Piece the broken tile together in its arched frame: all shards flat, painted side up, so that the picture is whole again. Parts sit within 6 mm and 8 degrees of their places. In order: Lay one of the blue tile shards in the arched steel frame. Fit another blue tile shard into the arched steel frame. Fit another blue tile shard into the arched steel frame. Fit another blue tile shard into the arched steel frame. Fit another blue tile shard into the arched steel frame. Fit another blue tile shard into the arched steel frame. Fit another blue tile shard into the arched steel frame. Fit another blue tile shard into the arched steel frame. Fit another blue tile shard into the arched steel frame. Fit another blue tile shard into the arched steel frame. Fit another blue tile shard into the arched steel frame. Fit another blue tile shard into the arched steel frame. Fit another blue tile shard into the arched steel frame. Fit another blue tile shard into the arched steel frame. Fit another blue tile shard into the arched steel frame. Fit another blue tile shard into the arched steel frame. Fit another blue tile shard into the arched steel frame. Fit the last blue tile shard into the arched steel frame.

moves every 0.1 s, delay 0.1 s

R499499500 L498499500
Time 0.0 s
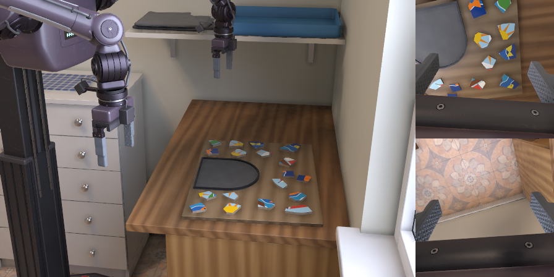C524 R444640548500600500537500593110e377538536 L510643726500600500537500593110e452546765

hold
R498500500 L498499501
L498499502
L497499503499501500500
L496499505
L496499506498502499500e496500503
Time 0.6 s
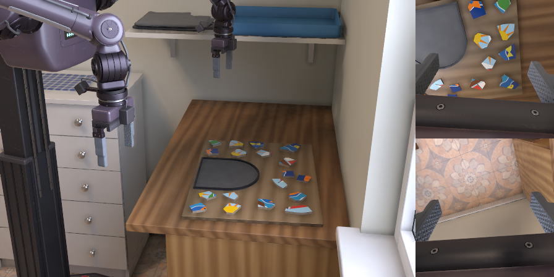C524 R444640548500600500537500593110e377538536 L510643727500600499538501592110e452547766

L496500505498503499500e495498503
L494500505498503500500e495501504
L493501505497503500500e494504505
L493502504496503500500e493505506
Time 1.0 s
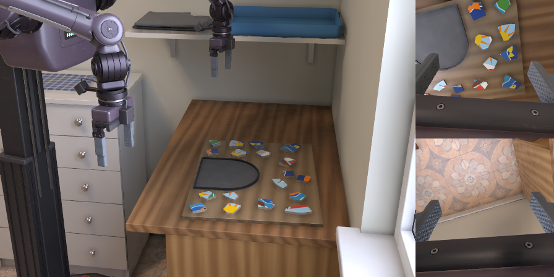C524 R444640548500600500537500593110e377539536 L508643729500600496542504591110e448549769

L492503503496504500500e494507506
L491503502496505500500e493507507
L490504499495506500500e492508507
L490506496494507499500e493510506
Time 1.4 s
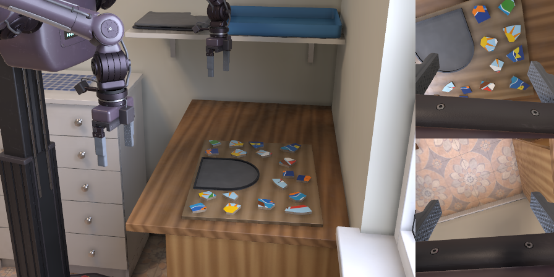C524 R444640548500600500537500593110e377538536 L505645730500599489548510587110e443553773

L489507493493509499500e493513506
L489507489493510499500e494515506
L488507484492510499500e495517505
L488507480491512499500e497521504
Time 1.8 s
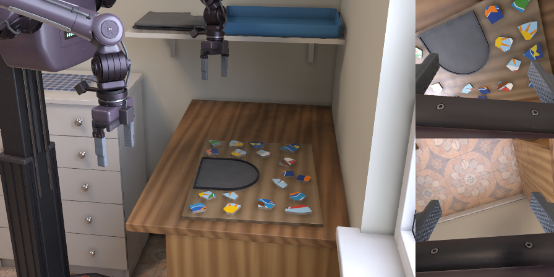C524 R444640548500600500537500593110e377539536 L502648727499598480558517579110e441557775

L488508475491514498500e499525503
L488508470491515498500e502528501
L488506466490516497500e504528499
L488504463490517497500e507526498
